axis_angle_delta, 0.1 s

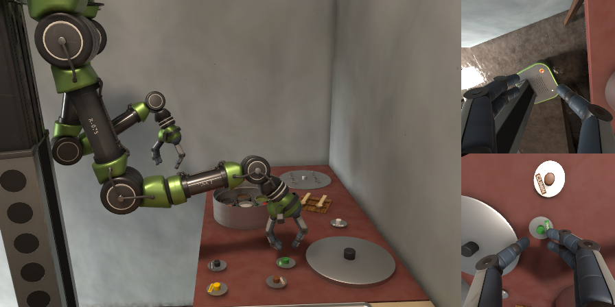R 577 -296 870, 6 -2 -100, -91 41 -7, 26, tips 0 -22 145, 12 21 146, -12 22 147. L 313 249 964, -14 11 -98, 81 -56 -18, 58, tips 0 38 145, 12 -37 147, -12 -37 147. Base. Camera 196 -1204 1448, 23 92 -30, 97 -26 -3

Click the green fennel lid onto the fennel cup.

right position: 0.0 0.1 -0.3; rotation: -0.82 -0.56 -0.10 0.2; gripper: 2.7; thumb: 0.0 0.0 0.0; index: 0.0 0.0 0.0; middle: 0.0 0.0 0.0
left position: 0.0 0.0 0.0; gripper: 5.9; thumb: 0.0 0.0 0.0; index: 0.0 0.0 0.0; middle: 0.0 0.0 0.0
